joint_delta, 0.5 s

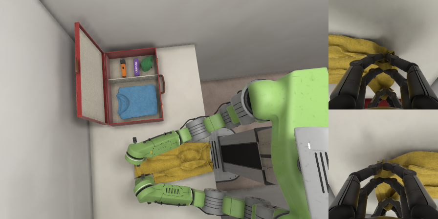R joints -15 3 48 56 138 126 -34, 554 -59 80, 9 7 -99, -99 -8 -10, 0, tips 19 -8 145, 18 7 145, -18 5 144, -18 -5 144. L joints -15 -6 57 55 138 126 -21, 527 63 78, 8 -7 -99, 99 14 7, 0, tips 18 9 145, 18 -7 144, -18 -6 144, -18 7 144. Torso joints 751. Base. Camera 402 -75 1257, -1 -19 -98, -99 11 -1

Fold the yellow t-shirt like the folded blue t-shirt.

R500490508507496505497500t500519489i500472483m500474484r500526483 L498489509509495503496500t500481490i500526485m500526485r500474485 B500500500
